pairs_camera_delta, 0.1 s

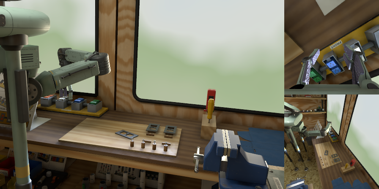R -443 7 1598, -4 97 25, -69 -21 69, 72. Base. Camera 529, 4 -97 -24

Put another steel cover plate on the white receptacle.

position x=+42 y=+8 z=-33 rotation rx=-0.9 ry=+9.1 rz=+2.3 | base forward=+0 left=+0 turn_left=+0.0
